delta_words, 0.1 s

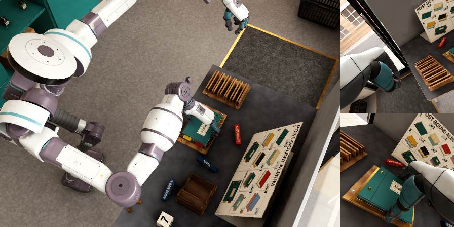R 124 1463 750, -1 100 -2, 88 0 -47, 116, tips 21 -14 152, 30 123 155, 6 123 155. L 269 1249 1128, -1 100 -1, -87 0 49, 2, tips 21 -41 153, 24 -74 155, 9 -54 92. Base. Camera 2372, -1 87 49, 100 1 0

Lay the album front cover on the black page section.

R up 2 close 1t500499500i500501500m500501500 L right 0 open 1t500501501i500500500m500500500
